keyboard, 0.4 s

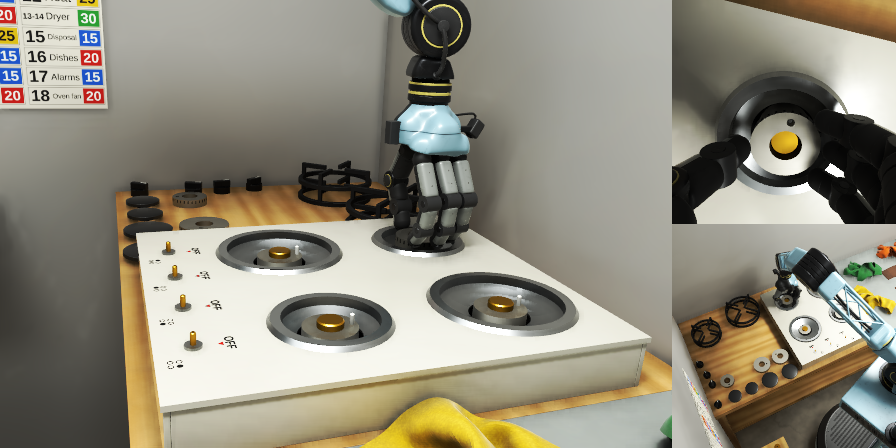R 134 278 912, 0 100 -2, 47 -2 -88, 66, tips 0 -43 176, 30 35 177, 0 46 179, -30 35 177. Camera 365, 1 30 95, 100 -4 0

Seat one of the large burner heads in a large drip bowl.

> r15 z12 thumb 0 -6 0 index 0 11 1 middle 0 5 0 ring 0 11 1
